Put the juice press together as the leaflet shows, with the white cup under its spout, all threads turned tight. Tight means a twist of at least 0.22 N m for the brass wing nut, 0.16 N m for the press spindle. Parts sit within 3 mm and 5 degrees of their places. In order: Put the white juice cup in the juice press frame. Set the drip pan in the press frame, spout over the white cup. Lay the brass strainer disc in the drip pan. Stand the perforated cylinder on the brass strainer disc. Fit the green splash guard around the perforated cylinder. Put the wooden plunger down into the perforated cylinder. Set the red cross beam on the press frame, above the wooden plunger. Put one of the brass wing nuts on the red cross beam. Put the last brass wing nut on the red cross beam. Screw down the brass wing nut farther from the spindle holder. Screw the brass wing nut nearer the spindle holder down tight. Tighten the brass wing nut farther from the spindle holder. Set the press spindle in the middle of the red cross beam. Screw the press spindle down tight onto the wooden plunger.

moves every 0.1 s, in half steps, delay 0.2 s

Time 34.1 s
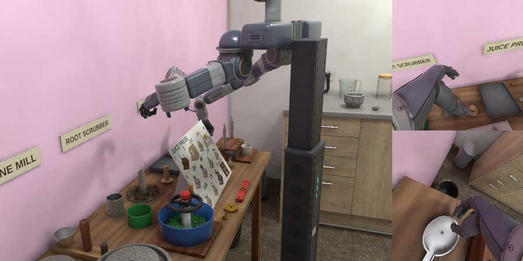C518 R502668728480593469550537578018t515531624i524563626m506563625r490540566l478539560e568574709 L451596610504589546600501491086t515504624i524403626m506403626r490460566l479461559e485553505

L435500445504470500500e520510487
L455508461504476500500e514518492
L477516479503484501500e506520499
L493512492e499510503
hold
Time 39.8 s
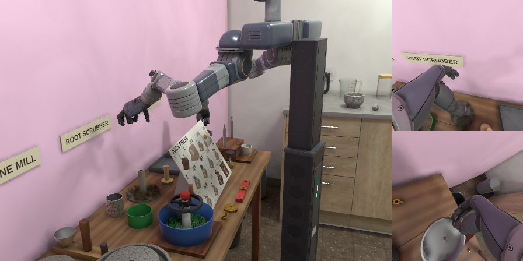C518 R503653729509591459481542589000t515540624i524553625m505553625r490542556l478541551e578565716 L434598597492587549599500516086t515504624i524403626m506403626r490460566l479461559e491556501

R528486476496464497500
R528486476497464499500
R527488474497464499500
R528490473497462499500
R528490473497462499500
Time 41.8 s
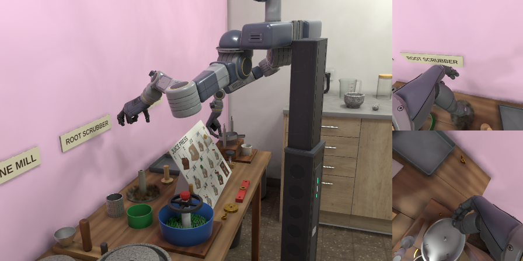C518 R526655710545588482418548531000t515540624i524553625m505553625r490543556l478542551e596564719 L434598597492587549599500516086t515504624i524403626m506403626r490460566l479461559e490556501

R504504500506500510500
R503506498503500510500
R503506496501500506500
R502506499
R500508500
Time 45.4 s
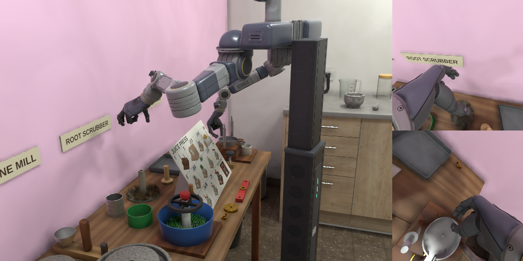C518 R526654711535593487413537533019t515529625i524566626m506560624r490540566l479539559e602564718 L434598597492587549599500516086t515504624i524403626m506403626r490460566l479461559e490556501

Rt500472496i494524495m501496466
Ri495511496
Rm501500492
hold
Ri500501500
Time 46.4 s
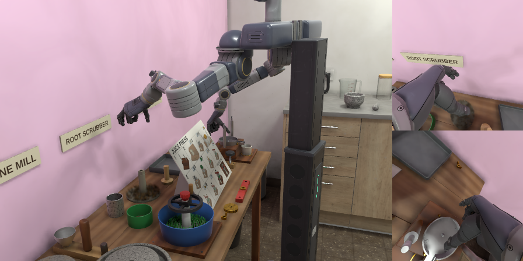C518 R526654711535593487413537533072t515488623i515606624m506544574r490540566l479539559e602564718 L434598597492587549599500516086t515504624i524403626m506403626r490460566l479461559e490556501

R466444476492518511500t500508501e496486505
R458434471492524514500t500505500e497490504
R455430468492526518500t500503500i500496500e501494502
R457430469491528521500t500505501i500496501e503496501
R461434471491528521500t500502500i500498500
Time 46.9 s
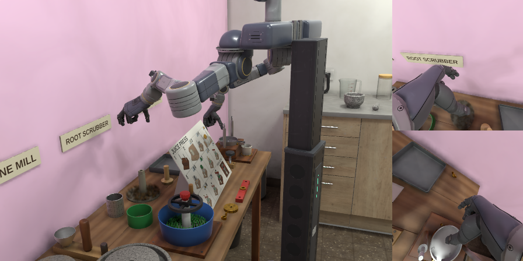C518 R517641705523595478416531544055t515499624i515594626m506544574r490540566l479539559e602561719 L434598597492587549599500516086t515504624i524403626m506403626r490460566l479461559e490556501

R465442474491528521500t500506500i500495500r500500499
R468446475491528521500t500512500i500489500m500500497r500500497l500500498
R468446475494528522500t500499500i500501500m500500501r499500500l501500500
R467446473496528521500m500500501r500500501l500500501
R467446473496528521500i500507499e486518496
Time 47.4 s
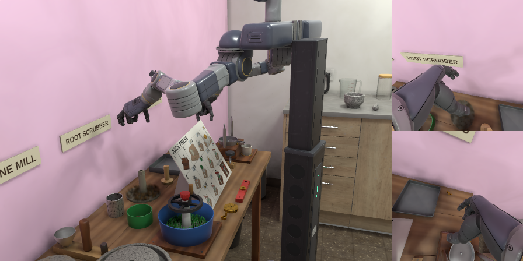C518 R505625697497594467425519563040t515509625i515584626m506544573r490540564l478539558e603564718 L434598597492587549599500516086t515504624i524403626m506403626r490460566l479461559e490556501

R466444471497530523500e479520496
R464440468497530524500e468522495
R458434466498528522500e450518496
R455430464500526521500e435510498
R455432464501524518500e426502498
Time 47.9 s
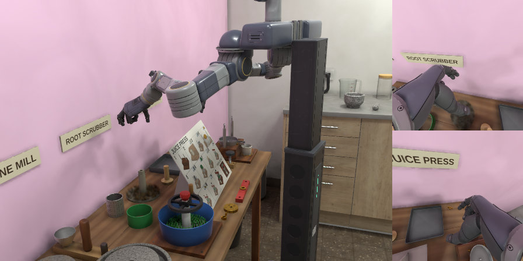C518 R494609689469590469442508581050t515502625i515591625m506544574r490540566l478539560e595569717 L434598597492587549599500516086t515504624i524403626m506403626r490460566l479461559e490556501

R459438468500520516500e429496496
R470452475500514512500
R481468483499508507500
R491482491
hold
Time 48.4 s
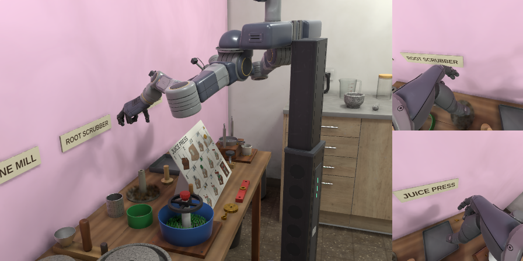C518 R482593681452584477457501590050t515502625i515591625m506544574r490540566l478539560e579569715 L434598597492587549599500516086t515504624i524403626m506403626r490460566l479461559e490556501

hold
hold
hold
hold
R504500500
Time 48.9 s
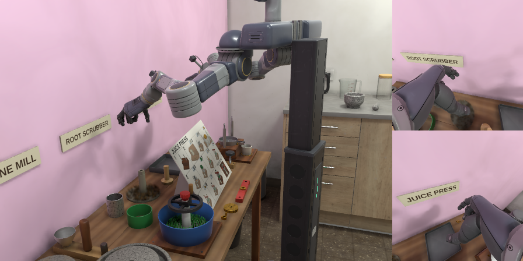C518 R481592681451584477458500591050t515502625i515591625m506544574r490540566l478539560e578568715 L434598597492587549599500516086t515504624i524403626m506403626r490460566l479461559e491556501

R505500502
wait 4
R502498499
hold
hold
hold
L503496501 B497500501
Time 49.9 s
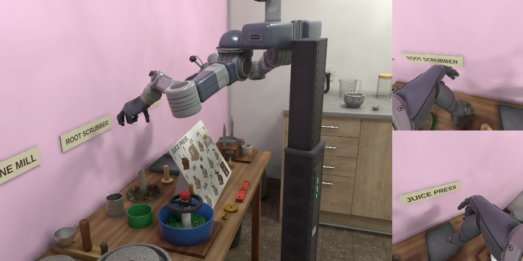C518 R482592681451584477458500591050t515502625i515591625m506544574r490540566l478539560e578568715 L434598597492587549599500516086t515504624i524403626m506403626r490460566l479461559e490556501

B488500504
B473500509
B459500514
B449501517
L513494491 B443501519
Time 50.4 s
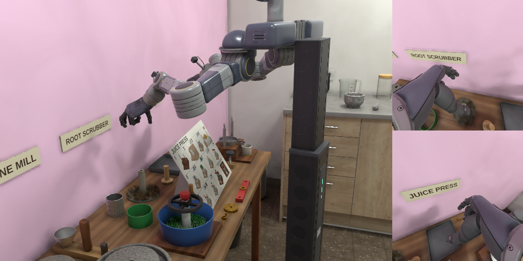C518 R487592674452584475455501589050t515502625i515591625m506544574r490540566l478539560e584568709 L442599589491587549598499519086t515504624i524403626m506403626r490460566l479461559e502556493

B440500519
L497502504 B443500519
B450500517
B461500513
R496502506500500500500 B473500509
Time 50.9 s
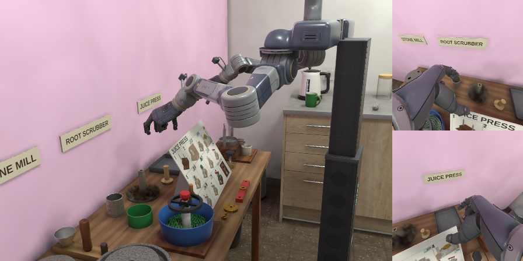C518 R509591648453584472449500586050t515502625i515591625m506544574r490540566l478539560e601568692 L470598560487586548597500526086t515504624i524403626m506403626r490460566l479461559e534556471

B488500504
hold
hold
hold
hold
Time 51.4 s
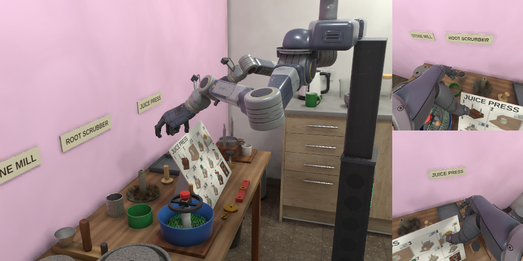C518 R512592644454584472448500585050t515502625i515591625m506544574r490540566l478539560e605568688 L475598555486587548596500527086t515504624i524403626m506403626r490460566l479461559e541556466

hold
hold
hold
hold
hold
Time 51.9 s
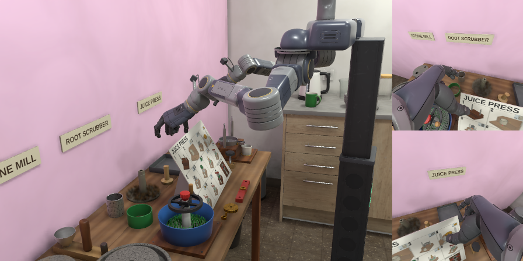C518 R513591643453584472448500585050t515502625i515591625m506544574r490540566l478539560e605568688 L476598555486587548596500527086t515504624i524403626m506403626r490460566l479461559e542556466

R505516485502494499500
R511530465502486499500
R514546446503478497500
R514558436505474496500e494518490
R513566427505468496500e491516489
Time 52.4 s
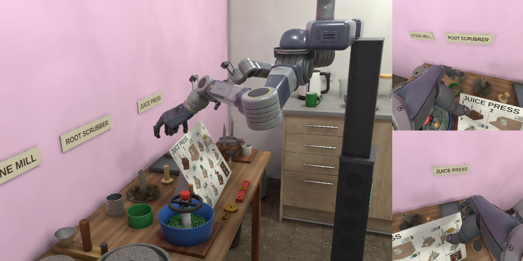C518 R514598637458585469440500580050t515502625i515591625m506544574r490540566l478539560e605571687 L475598555487587548596500527086t515504624i524403626m506403626r490460566l479461559e542556466

R513568427504466494500e491516489
R514566431504464494500e491514489
R514562436505464496500e487510490
R513556438506464498500e484504492
R511552443507464497500
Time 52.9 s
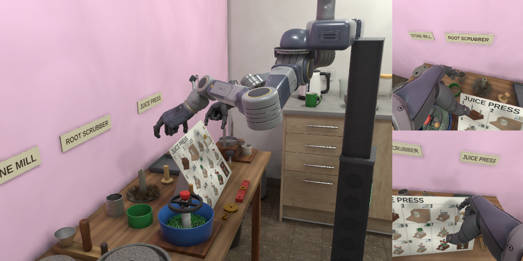C518 R518616618473588462418500557050t515502625i515591625m506544574r490540566l478539560e602575684 L475598555487587548596500527086t515504624i524403626m506403626r490460566l479461559e541556466

R510550446507464497500
R510550446506464498500
R510548446506464498500
R512548445507464497500e463492483
R512550445508464499500e459492480
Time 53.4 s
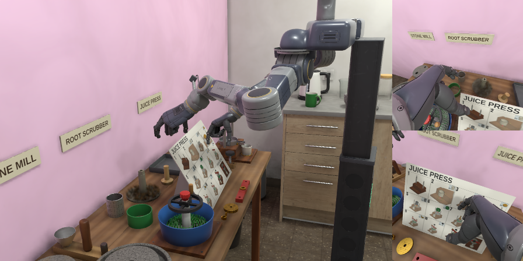C518 R520630602489591461403500526050t515502625i515591625m506544574r490540566l478539560e596576681 L475598555486587548596500527086t515504624i524403626m506403626r490460566l479461559e542556466

R510550446507464501500e459494476
R512550445506464500500e458496472
R513552443506466500500e453498465
R512558436507466501500e451504455
R514562429507464501500e451508445
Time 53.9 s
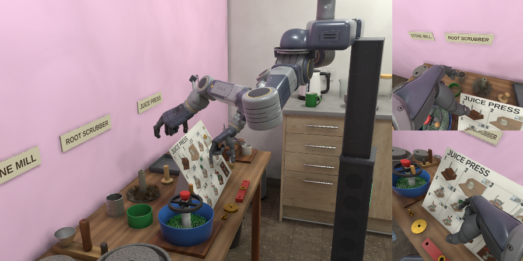C518 R523645587503594466400500492050t515502625i515591625m506544574r490540566l478539560e584575673 L475598555486587548596500527086t515504624i524403626m506403626r490460566l479461559e542556466

R517566426507466501500e453514435
R517568426505470502500e457520429
R516564430505474502500e466522430
R515556437503480503500e474520433
R511542454503486503500e482514447
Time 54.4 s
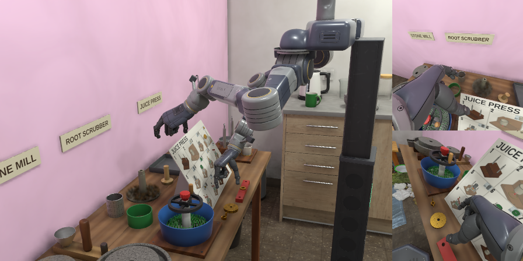C518 R527663567511596474407501463050t515502625i515591625m506544574r490540566l478539560e572578656 L475598555487587548596500527086t515504624i524403626m506403626r490460566l479461559e541556466

R509528470503490501500e489510463
R505512485500494500500
hold
hold
R503498501
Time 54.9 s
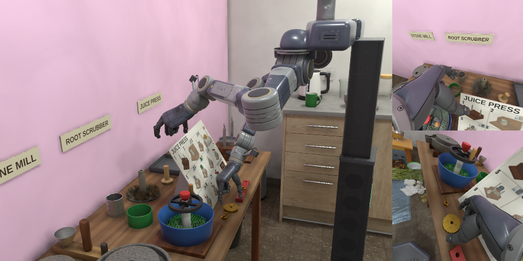C518 R528670559512597477411501455050t515502625i515591625m506544574r490540566l478539560e569581647 L475598555487587548596500527086t515504624i524403626m506403626r490460566l479461559e541556466

R503502501
R504518498
R503536497501500502500
R502538495
R503530497
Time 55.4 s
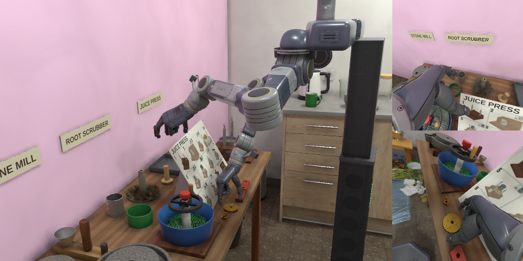C518 R528674559512597477411500455050t515502625i515591625m506544574r490540566l478539560e570584645 L475598555487587548596500527086t515504624i524403626m506403626r490460566l479461559e541556466

R503516501
hold
hold
hold
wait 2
R502498499
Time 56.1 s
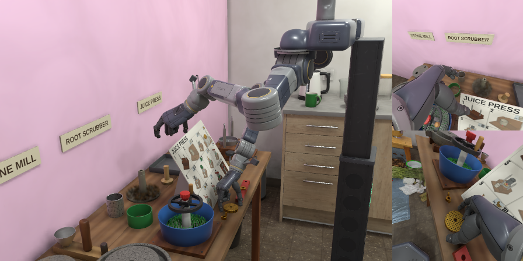C518 R528679559512597477411500455050t515502625i515591625m506544574r490540566l478539560e571586643 L475598555487587548596500527086t515504624i524403626m506403626r490460566l479461559e541556466

hold
R502498499
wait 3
Rt500506499i500491500
Rt500510499i500487500
Rt500510500i500487500
Rt500511500i500495500
Rt500501500i500499500
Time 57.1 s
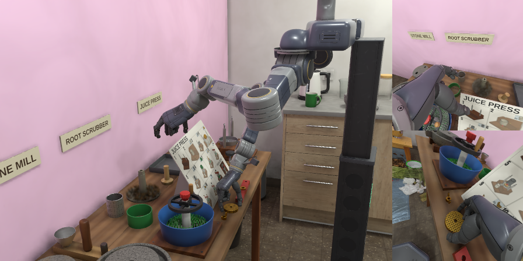C518 R528679559512597477411500455038t516509624i515582625m506544574r490540566l478539560e571586643 L475598555487587548596500527086t515504624i524403626m506403626r490460566l479461559e541556466

Rt500505500i501494500m500500499r500500499l501500499
Rt500510499i501487499m500500497r500500497l501500497
Rt500514499i501484498
Rm500500497r500500497
Rt501516499i501484498m500500497r500500497l501500497
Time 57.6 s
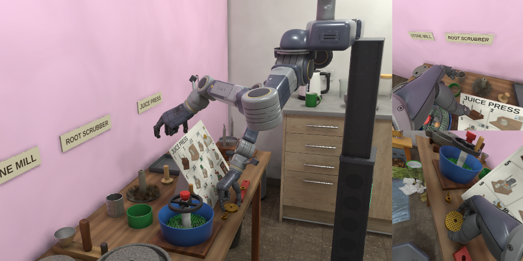C518 R528679559512597477411500455035t515512624i515579625m506544572r490540564l479539558e571586643 L475598555487587548596500527086t515504624i524403626m506403626r490460566l479461559e541556466

Rt501516498i501485498m500500497
Rm500500497r500500497
Rm500500497r500500497l500500498
R503486501498502501500
R503462503498506501500m500500497r500501497l500500498
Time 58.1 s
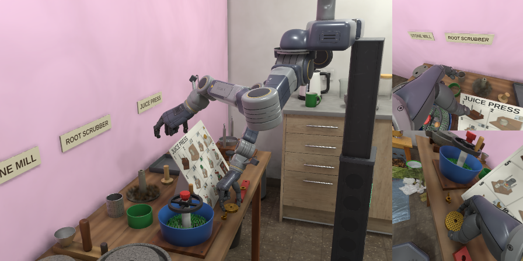C518 R528678559512597477411500455035t515512624i515579625m506544567r491540560l479539554e571586643 L475598555487587548596500527086t515504624i524403626m506403626r490460566l479461559e541556466

R507450523500514500500e510490539
R513454553500524500500m500500497l500501498e534504561
R521462576500532500500e561520572
R524468588500538500500m500501498r499501499e573524571
R523472592500538500500e576518563
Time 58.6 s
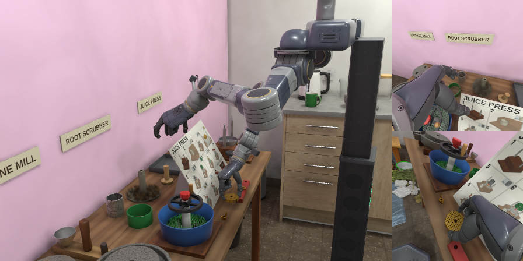C518 R530668568507597475404500471035t515512624i515579625m506544563r491541557l479540552e580588656 L475598555487587548596500527086t515504624i524403626m506403626r490460566l479461559e541556466

R523474592500538500500r499502499l500501500e576512557
R523474592500538500500
R523476592501538497500
R524476594501538497500e567494541
R524476594500538500500e566490538
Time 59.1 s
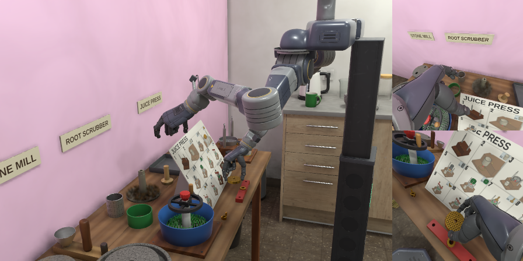C518 R535661593498596474400500507035t515512624i515579625m506545562r490543556l478541551e601591672 L475598555487587548596500527086t515504624i524403626m506403626r490460566l479461559e542556466

R522474595500538500500
R522474595501538497500
R524476594501538497500
R524476594502538499500e558480524
R522474595500538500500e554478521
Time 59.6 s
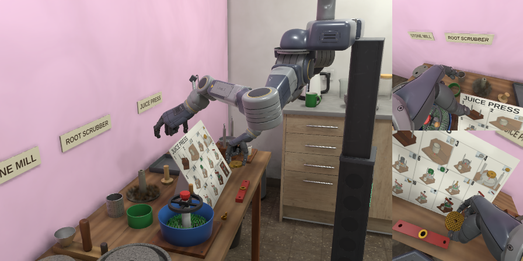C518 R541654619489596476409500542035t515512624i515579625m506545562r490543556l478541551e620588680 L475598555487587548596500527086t515504624i524403626m506403626r490460566l479461559e542556466

R522474593500538500500e553480517
R523476590500538500500e550482511
R523474590502536499500
R521474591502538499500
R518478594500538500500
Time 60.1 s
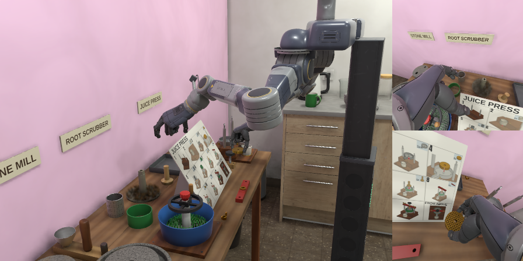C518 R546647645481596482430500571035t515512624i515579625m506545562r490543556l478541551e635583684 L475598555487587548596500527086t515504624i524403626m506403626r490460566l479461559e541556466

R513482599500536500500e530484505
R507488605500536500500e518484506
R497498607500534500500e508492503
R488506607502530499500e496498502
R481514604502526499500e484500502
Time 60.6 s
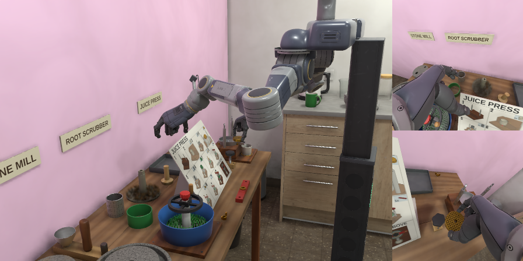C518 R548644673476596489458500591035t515512624i515579625m506545562r490543556l478541551e643580685 L475598555486587548596500527086t515504624i524403626m506403626r490460566l479461559e541556466

R475520601500524500500e474502505
R473522596500522500500e467502505
R474522589501520502500e463502505
R481522569501514502500
R489524541502508499500
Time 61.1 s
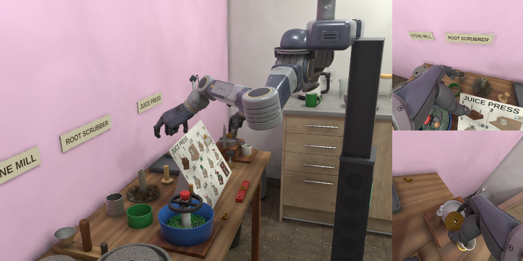C518 R541649700475597494479501598035t515512624i515579625m506545562r490543556l478541551e636580686 L475598555486587548596500527086t515504624i524403626m506403626r490460566l479461559e541556466

R496518517502504499500
R500508504
hold
hold
hold
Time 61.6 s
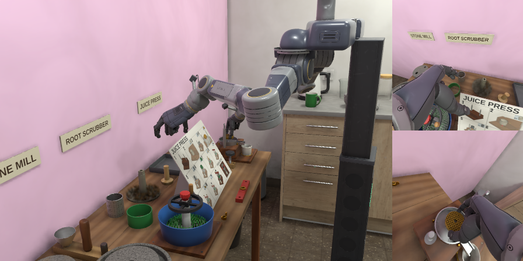C518 R539653706475597496483500599035t515512624i515579625m506545562r490543556l478541551e633581686 L475598555486587548596500527086t515504624i524403626m506403626r490460566l479461559e542556466

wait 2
R502502499
R500506500499500503500
R500508500
R500508500
R500510500
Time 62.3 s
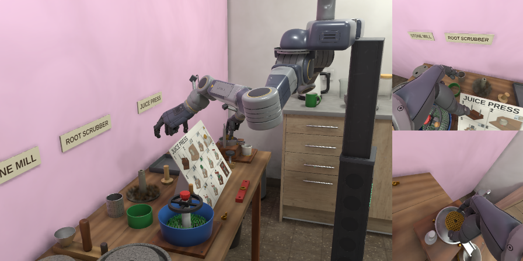C518 R539655706474596495483500599035t515512624i515579625m506545562r490543556l478541551e633582685 L475598555486587548596500527086t515504624i524403626m506403626r490460566l479461559e542556466

R502510499
R502508499
R502506499
R502508499
R502508499
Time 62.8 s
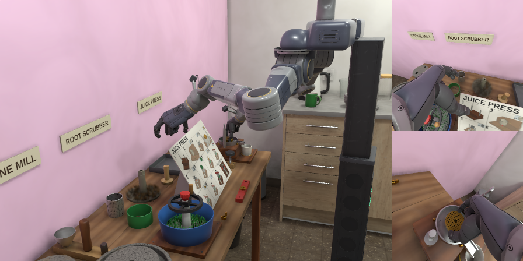C518 R539658706474596495483500599035t515512624i515579625m506545562r490543556l478541551e632583684 L475598555486587548596500527086t515504624i524403626m506403626r490460566l479461559e542556466

R502508499
R502508499
hold
hold
hold
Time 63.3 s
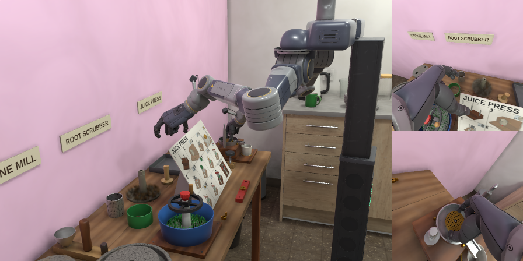C518 R539660706474596495483500599035t515512624i515579625m506545562r490543556l478541551e631585683 L475598555486587548596500527086t515504624i524403626m506403626r490460566l479461559e542556466

Rt500508499i501491499
Rt500501500i500499500
Rt500499500i500501500
Rt500498500i500503500
Rt500497500i500504500
R502500499t500496500i500505500m500499502r500499502l500499502
Rt500498500m500499507r500499504
Rm500499508l501498505
R504492498t500501500m500499507r500499506l501499503e500492504
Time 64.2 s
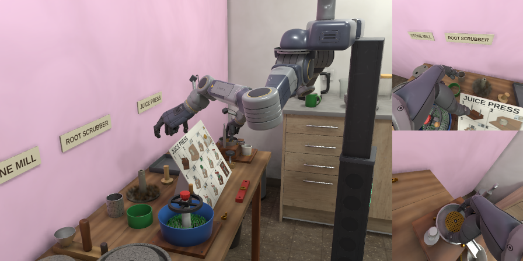C518 R539660706474596495483500599043t515507624i515585625m506544565r490542558l478541553e631585683 L475598555486587548596500527086t515504624i524403626m506403626r490460566l479461559e542556466

R504476500m500500505e504486509
R507464501r500499505l500500502e507482512
R506464500m500500502r500499503
R504474498r500500502l500500502
R502488499m500500501r500500501l500500502
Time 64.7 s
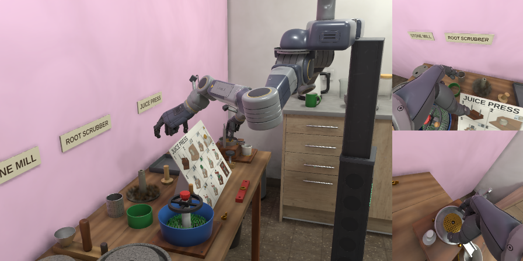C518 R539654706474596495483500599042t515508624i515586625m506544573r490540565l478539557e633581685 L475598555486587548596500527086t515504624i524403626m506403626r490460566l479461559e542556466

hold
hold
Rl501500501
R502496499t500503500i500497500
R502478499500504504500t500511500i500488500
R504458500499506507500t500511500
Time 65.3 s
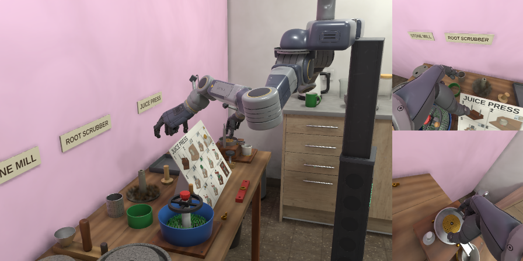C518 R539652706474596495483500599041t515508624i515585625m506544574r490540566l479539559e633581686 L475598555486587548596500527086t515504624i524403626m506403626r490460566l479461559e541556466

R504434500499508509500t500510500i500488500e515480509
R503416501498510512500t500508500i500494500e516474513
R499408509499512513500t501500500i501496500e515476511
R495408519498514516500t501505499i501492499m500500498r500500498l500500499e511480511
R485418541500516520500t500499500i500499500m499500500r500500501l500499500e502482510
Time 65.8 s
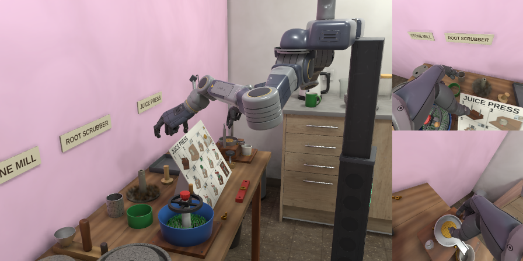C518 R539634707464593497492500600021t515521624i515571626m506544574r490540566l479539559e638576688 L475598555486587548596500527086t515504624i524403626m506403626r490460566l479461559e542556466

R475434560500516522500t500505499i500495499r500500499l500500499e490488508
R472456568500516520500t499501500i499503500m500500501r500500501l500500501e483494505 L502498499
R475474565501516517500t500501500e479500502
R481494549501510513500e480504500
R487510531501506508500e486508497
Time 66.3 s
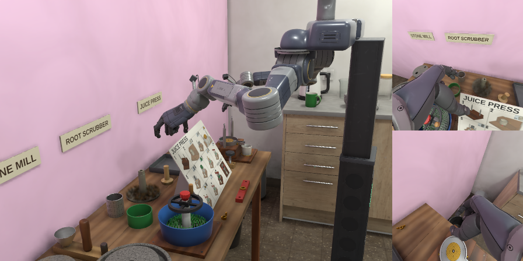C518 R532618723449586503507500600017t515524624i515569625m506543574r490540566l479539559e636573690 L475598555486587548596500527086t515504624i524403626m506403626r490460566l479461559e542556466

R494510518
R500502504
hold
hold
hold
B505500498
